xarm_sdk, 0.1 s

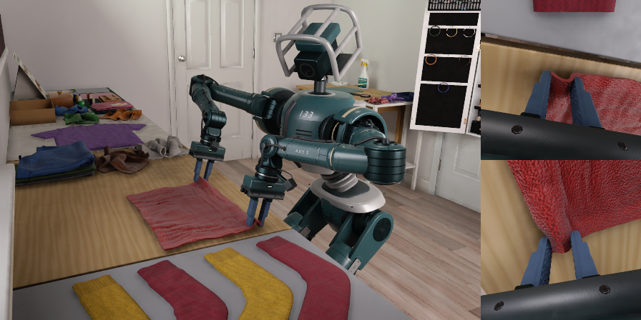R 378 -169 825, 26 0 -97, 97 -2 26, 24. L 378 207 825, 26 1 -97, 97 -1 26, 24. Base. Camera 913 1134 1337, -44 -84 -30, -89 46 1
right.set_servo_cartesian([378.0, -168.6, 825.4, 164.9, -0.1, 89.1])
right.set_gripper_position(188)
left.set_servo_cartesian([377.8, 206.6, 825.0, 164.8, -0.9, 89.7])
left.set_gripper_position(188)
base.move(0.0, 0.0, 0.0)

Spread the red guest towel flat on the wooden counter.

right.set_servo_cartesian([374.3, -167.9, 826.1, 166.9, 0.2, 89.2])
right.set_gripper_position(237)
left.set_servo_cartesian([373.5, 206.6, 825.6, 166.9, -1.0, 89.7])
left.set_gripper_position(240)
base.move(-0.1, 0.1, 0.0)
